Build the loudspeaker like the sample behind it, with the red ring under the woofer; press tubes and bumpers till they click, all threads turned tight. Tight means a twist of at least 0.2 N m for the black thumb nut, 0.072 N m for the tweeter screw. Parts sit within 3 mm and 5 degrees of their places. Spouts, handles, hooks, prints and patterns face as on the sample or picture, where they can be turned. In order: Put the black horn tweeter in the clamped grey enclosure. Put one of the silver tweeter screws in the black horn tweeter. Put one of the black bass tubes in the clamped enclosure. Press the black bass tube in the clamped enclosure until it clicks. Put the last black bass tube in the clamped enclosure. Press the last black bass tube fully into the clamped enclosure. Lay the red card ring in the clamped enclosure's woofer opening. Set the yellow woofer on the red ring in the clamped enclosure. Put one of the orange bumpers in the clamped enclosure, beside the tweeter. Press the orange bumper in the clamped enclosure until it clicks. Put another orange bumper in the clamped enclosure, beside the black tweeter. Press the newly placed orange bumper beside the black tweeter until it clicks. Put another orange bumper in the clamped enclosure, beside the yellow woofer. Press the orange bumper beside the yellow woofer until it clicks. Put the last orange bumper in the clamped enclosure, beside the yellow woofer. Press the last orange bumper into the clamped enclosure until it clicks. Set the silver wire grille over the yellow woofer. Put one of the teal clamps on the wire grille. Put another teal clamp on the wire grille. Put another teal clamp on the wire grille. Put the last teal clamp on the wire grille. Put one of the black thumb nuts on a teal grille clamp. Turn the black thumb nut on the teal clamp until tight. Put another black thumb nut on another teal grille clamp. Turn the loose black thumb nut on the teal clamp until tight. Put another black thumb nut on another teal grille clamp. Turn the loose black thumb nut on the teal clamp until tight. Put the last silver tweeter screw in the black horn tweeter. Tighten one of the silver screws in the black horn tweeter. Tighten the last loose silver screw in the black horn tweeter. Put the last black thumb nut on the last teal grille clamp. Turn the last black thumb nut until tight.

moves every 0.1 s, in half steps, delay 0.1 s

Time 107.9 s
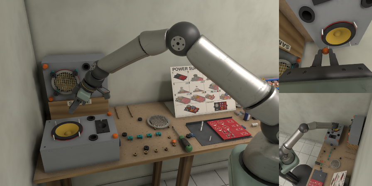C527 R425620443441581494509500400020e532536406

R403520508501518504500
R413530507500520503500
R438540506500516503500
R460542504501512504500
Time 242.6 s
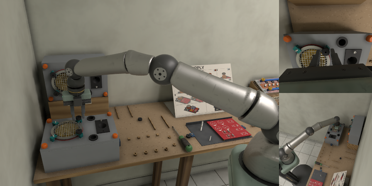C527 R438630445495600503590503544030e524557410

R500500500504394496500e505504517
R500500500504394496500
R501500501504394496500
R499500499503394497500
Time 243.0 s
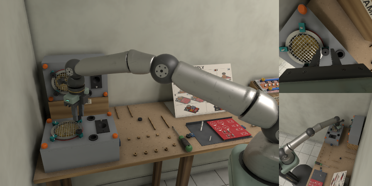C527 R438630445496600503519498598030e525557414

R500500500503394497500
R501500501506396497500
R500500500506394497500
R500500500504394496500
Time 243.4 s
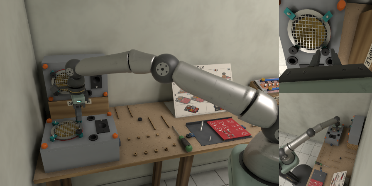C527 R438630445496600503441495581030e526558415

R500502500504394496500
R499500499506394497500
R500498500504394499500
R500500500503394497500
